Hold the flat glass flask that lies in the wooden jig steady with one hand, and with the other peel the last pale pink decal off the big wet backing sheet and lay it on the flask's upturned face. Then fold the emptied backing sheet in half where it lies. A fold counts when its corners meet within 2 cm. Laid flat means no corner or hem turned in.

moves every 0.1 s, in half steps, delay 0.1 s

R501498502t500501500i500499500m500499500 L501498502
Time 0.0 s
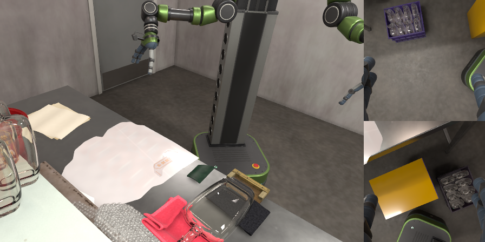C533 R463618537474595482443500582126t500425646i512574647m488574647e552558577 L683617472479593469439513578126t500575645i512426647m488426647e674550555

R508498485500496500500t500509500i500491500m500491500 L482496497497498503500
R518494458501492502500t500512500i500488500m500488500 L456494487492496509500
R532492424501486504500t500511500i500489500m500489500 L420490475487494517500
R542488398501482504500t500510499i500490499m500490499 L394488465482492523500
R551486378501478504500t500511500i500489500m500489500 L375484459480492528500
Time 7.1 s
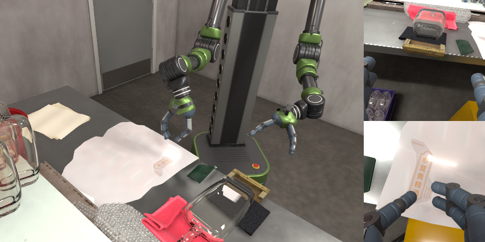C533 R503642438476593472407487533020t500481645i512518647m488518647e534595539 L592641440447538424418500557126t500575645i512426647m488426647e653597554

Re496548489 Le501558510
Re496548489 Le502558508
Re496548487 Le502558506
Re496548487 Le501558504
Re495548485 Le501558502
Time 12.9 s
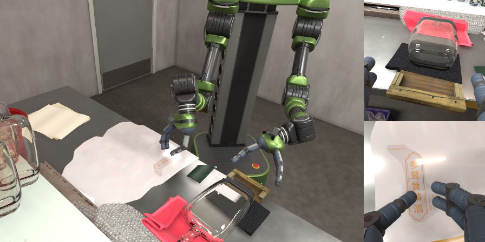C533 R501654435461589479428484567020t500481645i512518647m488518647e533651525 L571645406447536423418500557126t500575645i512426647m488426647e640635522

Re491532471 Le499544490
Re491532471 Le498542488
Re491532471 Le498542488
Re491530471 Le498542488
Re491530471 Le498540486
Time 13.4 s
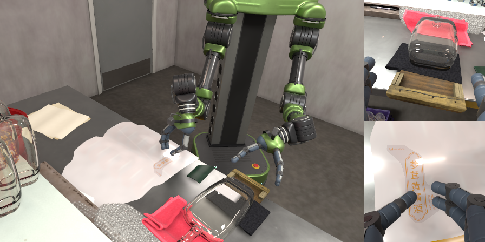C533 R501654435461589479428484567020t500481645i512518647m488518647e531658520 L571645406447536423418500557126t500575645i512426647m488426647e639644520

Re491528471 Le498538486
R501498502e491526473 Le498534488
Re493522477 Le498530488
Re494518481 L501498504e499524490
R503500501e495514485 Le499518492
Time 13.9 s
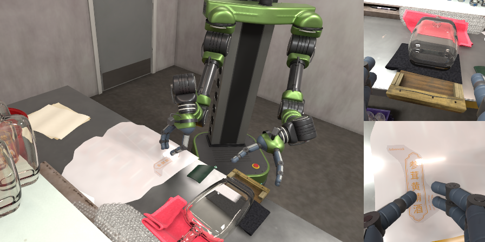C533 R501654435461589479428484567020t500481645i512518647m488518647e529664515 L571645406447536423418500557126t500575645i512426647m488426647e638652518

Re496510489 Le500514494
hold
L503500501
hold
R501498504
hold
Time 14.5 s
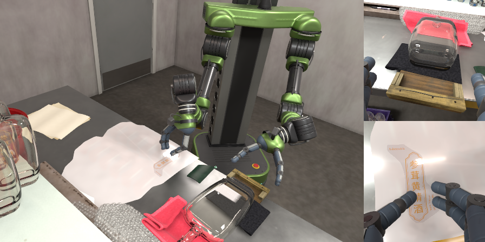C533 R501654435461589479428484567020t500481645i512518647m488518647e529666512 L571645406447536423418500557126t500575645i512426647m488426647e638655517

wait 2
R501504502 L482506485
R501510502 L466512467
R500514500 L448518450498502501500
R500516500 L444520445
R501516502 L450520449
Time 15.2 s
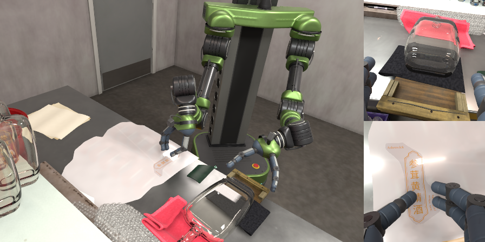C533 R501655435461589479428484567020t500481645i512518647m488518647e529667513 L566647400447536423418500557126t500575645i512426647m488426647e636650514

R501514502 L459518457
R501510502 L470518466
L479516473501500502500
R503500501 L486512483
hold
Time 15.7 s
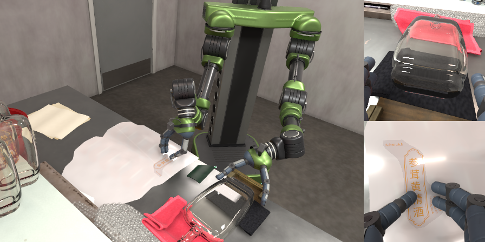C533 R501658435461589479428484567020t500481645i512518647m488518647e529668515 L558651392446535423418500558126t500575645i512426647m488426647e631633507

hold
hold
hold
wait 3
L503496510
hold
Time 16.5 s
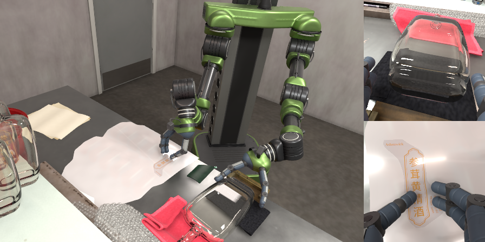C533 R501658435461589479428484567020t500481645i512518647m488518647e529668515 L557652391446535424418500558126t500575645i512426647m488426647e630626505

hold
hold
hold
Lt500496500i500504500m500504500
Lt500488500i500512500m500512500
Lt500488500i500512500m500512500
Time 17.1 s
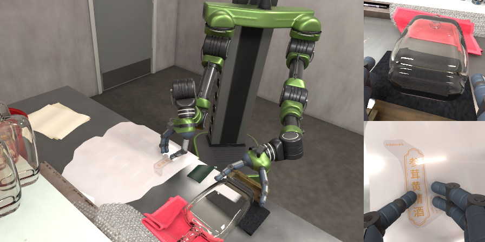C533 R501658435461589479428484567020t500481645i512518647m488518647e529668515 L557652391446536424418500558126t500574646i512427647m488427647e630629506

Lt500489500i500511500m500511500
Lt500503500i500511500m500511500
Lt500499501i500499500m500499500
Lt500494502i500500501m500500501
Lt500489502i500501501m500502501
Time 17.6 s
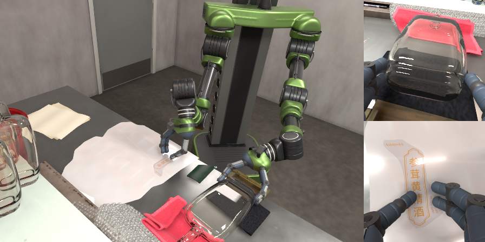C533 R501658435461589479428484567020t500481645i512518647m488518647e529668515 L557652391446535424418500558107t500566646i512443647m488442647e630629506

Lt500489501i500505501m500506501
Lm500507501
Li500506501
Lm500507501
Lt500492501
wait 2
R501502502
R501508502
hold
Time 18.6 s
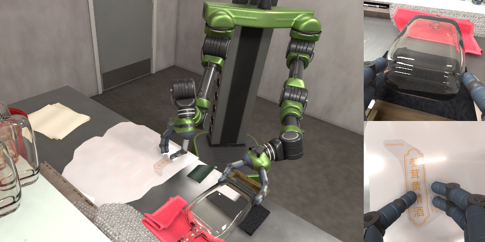C533 R501658435461589479428484567020t500481645i512518647m488518647e529668515 L557652391446535424418500558103t500561646i512442648m488440647e630629506

hold
hold
Rt500500501i500499500m500499500
R501502504t500503499i500496499m500496499
Rt500505498i500495498m500495498
Rt500506498i500495498m500495498
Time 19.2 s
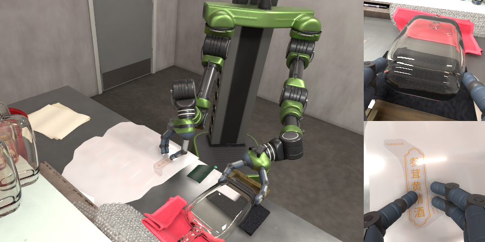C533 R501659435461589479428484567016t500483645i512516646m488516646e529669515 L557652391446535424418500558103t500561646i512442648m488440647e630629506

Ri500497499m500497499
hold
Ri500499500m500498500
Rt500501500i500499500m500498500
Rt500500501
Rt500497501i500502501m500501501
Rt500494502i500505502m500504502
Rt500493502i500506502m500505502
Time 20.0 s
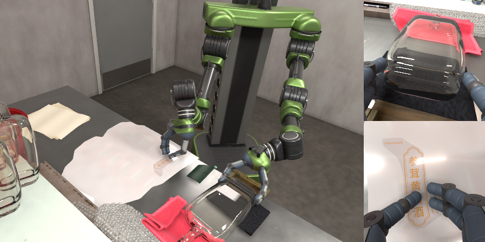C533 R501659435460589479428484567009t500487644i512512645m488513645e529669515 L557652391446535424418500558103t500561646i512442648m488440647e630629506

R504502505m500506501
R511502513t500495501m500506501
R518504522
R522504529t500495501m500501500
R523504531t500495502m500499500
